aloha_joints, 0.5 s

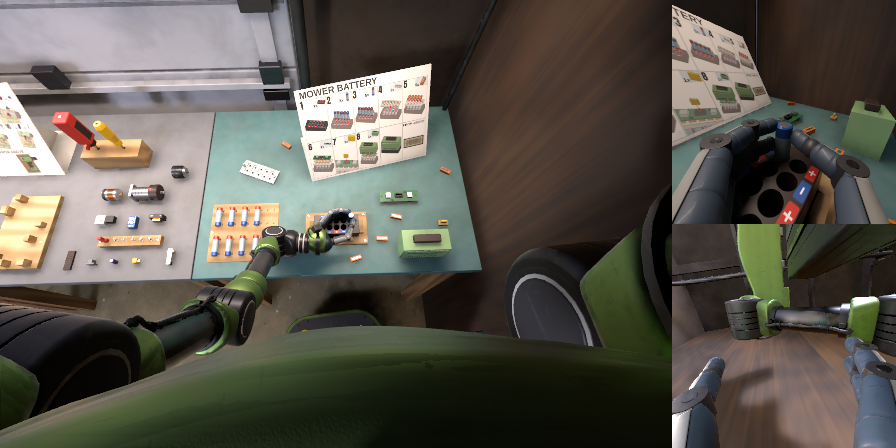R joints 0 -60 99 2 109 0, -1 -227 1275, -13 -2 99, -99 3 -13, 126, tips 0 -75 146, 12 74 147, -12 74 147. L joints -15 8 41 92 -86 -41, 441 -90 933, 50 -87 -2, -87 -50 -1, 12, tips 0 14 145, 12 -15 146, -12 -15 146. Torso joints 814. Base. Head -7 68. Camera 87 -7 1794, 37 -4 -93, -12 -99 0
[-0.257, 0.136, 0.722, 1.609, -1.499, -0.713, 0.10, 0.000, 0.014, 0.145, 0.012, -0.015, 0.146, -0.012, -0.015, 0.146, 0.000, -1.046, 1.720, 0.032, 1.901, 0.004, 1.00, 0.000, -0.075, 0.146, 0.012, 0.074, 0.147, -0.012, 0.074, 0.147, 0.814, 0.000, 0.000, 0.000, -0.120, 1.191]

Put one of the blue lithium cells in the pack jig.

[-0.245, 0.110, 0.768, 1.599, -1.508, -0.692, 0.15, 0.000, 0.019, 0.145, 0.012, -0.019, 0.146, -0.012, -0.019, 0.146, 0.001, -1.046, 1.720, 0.032, 1.901, 0.004, 1.00, 0.000, -0.075, 0.146, 0.012, 0.074, 0.147, -0.012, 0.074, 0.147, 0.814, 0.000, 0.000, 0.000, -0.121, 1.189]
